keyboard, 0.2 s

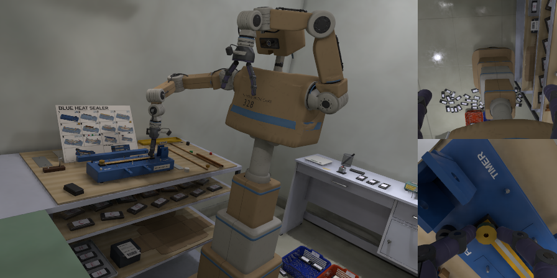R -225 504 1447, 0 100 0, 6 0 -100, 21, tips 0 -20 146, 0 17 146. L 120 76 1079, 0 100 0, -69 0 73, 126, tips 0 75 146, 0 -74 147. Base. Camera 600, 4 25 97, 99 -15 0

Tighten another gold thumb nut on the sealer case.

R> r1 q23 z6 thumb 0 -3 0 index 0 2 0
